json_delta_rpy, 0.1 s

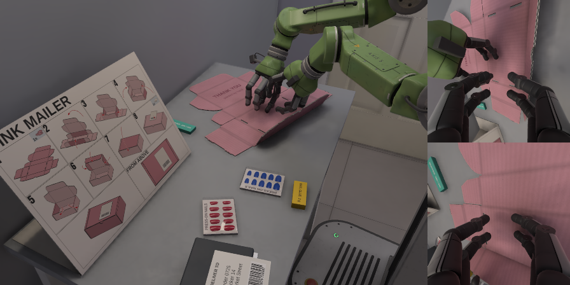R 460 24 38, 10 45 -89, -18 -87 -46, 37, tips 18 -23 147, 18 30 148, -18 37 150, -18 -23 147. L 378 54 98, 55 -16 -82, -78 23 -58, 30, tips 19 23 146, 18 -23 147, -18 -23 147, -18 24 147. Base. Camera 33 893 612, 45 -66 -60, -83 -56 0

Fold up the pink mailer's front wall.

{"right": {"position": {"x": 7.7, "y": -17.3, "z": 2.0}, "rotation": {"roll": 0.8, "pitch": -0.9, "yaw": -0.4}, "grip": 0.26, "index": {"index_x": 0.0, "index_y": -3.2, "index_z": -0.7}, "middle": {"middle_x": 0.0, "middle_y": -7.6, "middle_z": -0.6}}, "left": {"position": {"x": 1.3, "y": -1.2, "z": 0.1}}}
